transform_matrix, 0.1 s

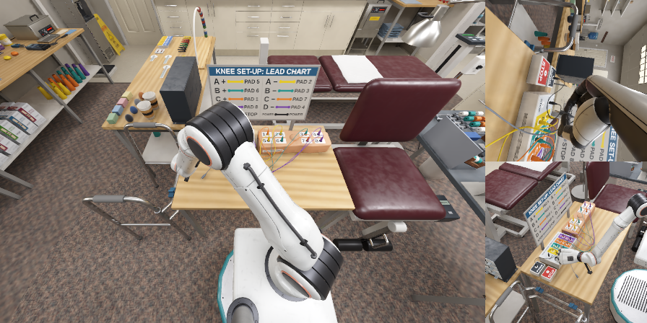R 649 343 149, 63 -57 -53, 69 72 6, 0, tips 25 53 154, 26 79 156, 9 65 89, -15 62 79, -31 60 72. Base. Head 0 54. Camera 14 159 858, 58 0 -81, 0 -100 0
matrix: -0.341 0.695 0.633 0.649 0.407 0.716 -0.567 0.343 -0.848 0.064 -0.527 0.149; gripper: 0.000; thumb: 0.025 0.053 0.154; index: 0.026 0.079 0.156; middle: 0.009 0.065 0.089; ring: -0.015 0.062 0.079; little: -0.031 0.060 0.072
base: 0.000 0.000 0.000
head: 0.001 0.951

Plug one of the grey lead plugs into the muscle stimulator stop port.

matrix: -0.279 0.658 0.699 0.677 0.284 0.752 -0.595 0.350 -0.917 0.032 -0.397 0.144; thumb: 0.028 0.073 0.143; index: 0.030 0.061 0.146; ring: -0.015 0.061 0.079
